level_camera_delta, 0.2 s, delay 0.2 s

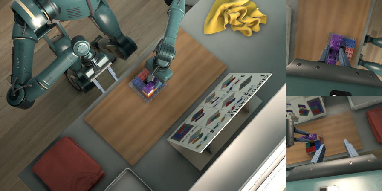R -164 1514 550, 44 78 -44, -71 0 -70, 60. L 15 1614 591, -23 94 -24, -71 1 71, 30. Base. Camera 1711, -2 95 31, 100 2 0

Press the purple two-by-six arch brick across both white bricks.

R501500499500500500500 L501501501500500500511 B500500500
